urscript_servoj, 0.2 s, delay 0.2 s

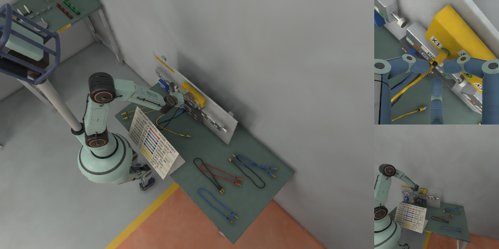R joints 28 14 123 87 35 -30, 514 -117 1075, 68 26 -69, 33 -94 -2, 23, tips 0 -20 133, 16 10 133, -17 10 132. Torso joints 304. Base. Camera 21 -705 2278, 28 32 -90, 72 -70 -2
servoj([0.4817, 0.2403, 2.1410, 1.5176, 0.6121, -0.5224])
rq_move(213)
set_thumb([0.000, -0.020, 0.133])
set_index([0.016, 0.010, 0.133])
set_middle([-0.017, 0.010, 0.132])
set_torso([0.304])
set_base([0.000, 0.000, 0.0000])

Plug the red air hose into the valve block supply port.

servoj([0.5099, 0.1949, 2.1530, 1.4502, 0.6347, -0.4662])
set_index([0.016, 0.010, 0.132])
set_middle([-0.018, 0.010, 0.132])
set_base([0.000, 0.000, 0.0001])
